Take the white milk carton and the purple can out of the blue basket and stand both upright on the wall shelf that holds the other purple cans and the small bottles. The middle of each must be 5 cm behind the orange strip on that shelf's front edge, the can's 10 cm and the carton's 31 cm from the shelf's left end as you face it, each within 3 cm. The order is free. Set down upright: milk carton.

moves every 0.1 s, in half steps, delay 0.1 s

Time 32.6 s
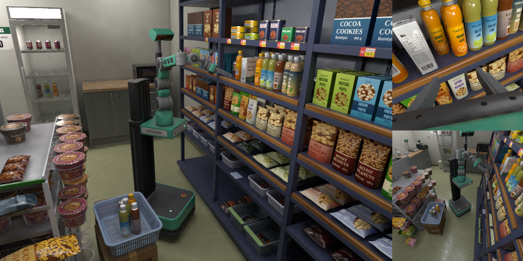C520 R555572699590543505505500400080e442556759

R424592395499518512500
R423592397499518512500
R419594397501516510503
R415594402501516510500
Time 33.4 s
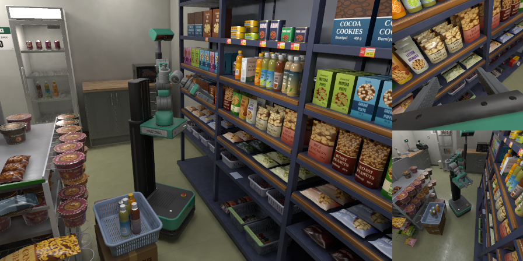C520 R524607662583554488485500401083e440560748

R407598419501512506500
R406598425501512506500
R402600428500512504503
R399600432500512504500
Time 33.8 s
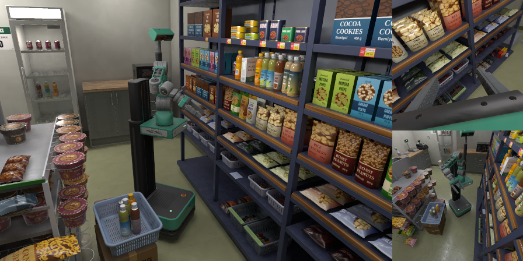C520 R506625648580557482479500402083e437564737

R399602434500512504504
R398600440500512504500
R396604444500512504504
R393606449500514504500
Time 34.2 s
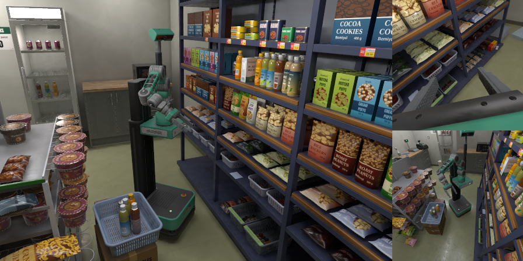C520 R487644636578558477472500404088e430571727

R394606455500514504500
R395606463500516504500
R391608467500516504500
R390608473500518504500
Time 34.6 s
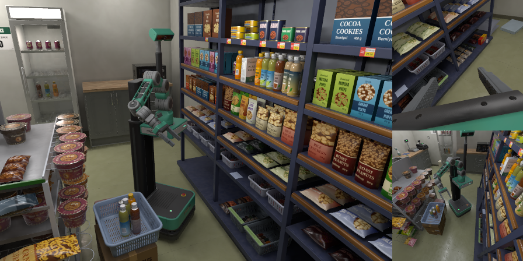C520 R467664629575560471463500407088e421580719

R389608480500518504503
R390608488502520504500
R388610494503522506500
R387610500503524506500
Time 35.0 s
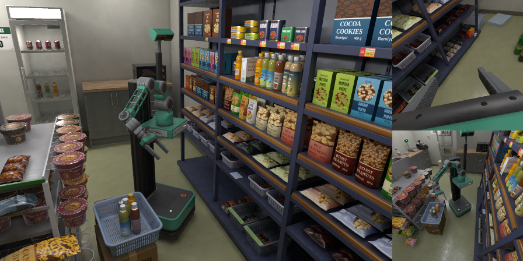C520 R446684626570562463453501412088e411590715

R388612506503524506500
R389610512502524504500
R389610516502524504500
R390610522503526506500
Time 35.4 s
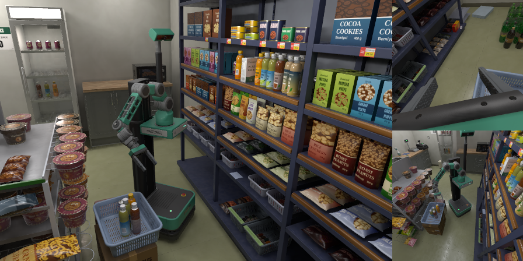C520 R428702627563564456442501418091e404598714

R389610528503526506503
R389608532503528506500
R390608538502528504504
R392606540505528505500
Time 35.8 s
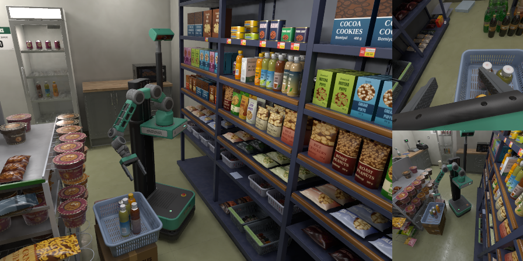C520 R407723632554566447430500429091e394609717

R393604544505526505500
R397600545505524505500
R405594548504524503500
R419580542502520504500
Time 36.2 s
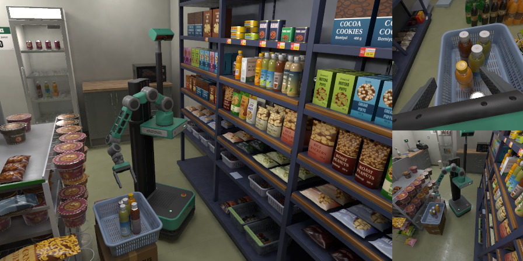C520 R387742641543569441419500441095e384623721

R432568537502516504500
R449550529502510502500
R465538523502506502500
R479522513
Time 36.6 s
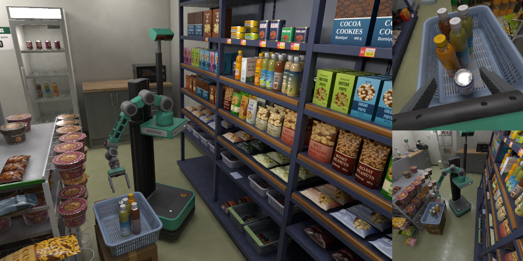C520 R374756648536570438413500450095e379633727

hold
hold
hold
R505514493
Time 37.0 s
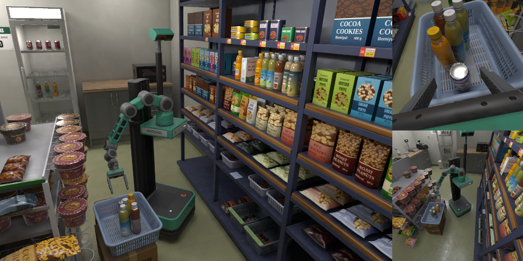C520 R372759650535571438413500451095e378636728

R510530487
R515548478
R517556474
R517560472
